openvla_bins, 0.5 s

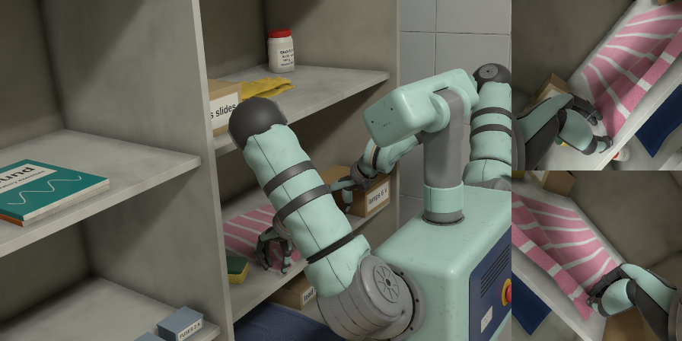R 207 108 1551, 3 92 39, -78 -22 58, 0, tips 12 35 103, 17 47 105, 4 46 104. L 44 206 1360, 8 93 35, 75 17 -64, 29, tips 13 -19 104, 18 -60 105, 3 -60 105. Camera 684, -8 -93 -35

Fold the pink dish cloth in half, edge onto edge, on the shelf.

128 128 128 128 128 128 0 128 128 128 128 128 128 128 128 128 129 129 129 135 123 136 91 128 128 128 128 128 128 128 128 128
